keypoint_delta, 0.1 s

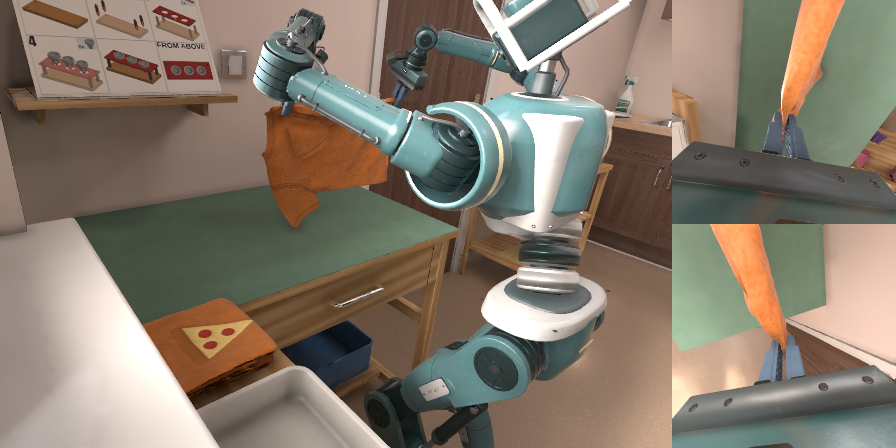R 198 175 1394, -26 92 30, -60 -39 70, 7. L -117 175 1122, -26 92 29, 59 39 -71, 6. Base. Camera 516, 3 39 92, 100 -7 0

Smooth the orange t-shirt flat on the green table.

R491481516491495511497496504 L491482514490493515496494507 B500500500
